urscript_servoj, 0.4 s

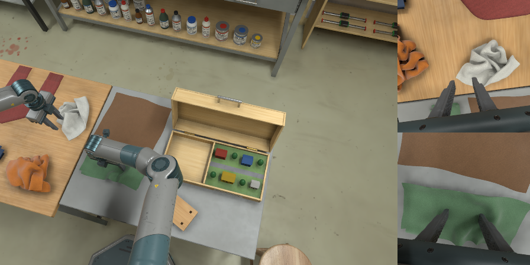R joints 69 -4 -107 73 -107 70 -97, 538 130 14, 0 0 -100, 0 -100 0, 76. L joints 79 52 -98 85 -96 72 -56, 638 409 129, 0 0 -100, 100 0 0, 43. Torso joints 840. Base. Camera 268 -339 1265, 39 10 -92, 25 -97 0
servoj([1.2096, -0.0653, -1.8604, 1.2792, -1.8615, 1.2235, -1.6963]) # right
rq_move(104) # right
servoj([1.3759, 0.9146, -1.7136, 1.4830, -1.6676, 1.2646, -0.9811]) # left
rq_move(170) # left
set_torso([0.840])
set_base([0.000, 0.000, 0.0000])

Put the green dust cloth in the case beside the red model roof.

servoj([1.2040, -0.0659, -1.8630, 1.2697, -1.8624, 1.2194, -1.7031]) # right
rq_move(88) # right
servoj([1.3760, 0.9138, -1.7134, 1.4810, -1.6668, 1.2649, -0.9825]) # left
set_base([0.000, 0.000, 0.0002])
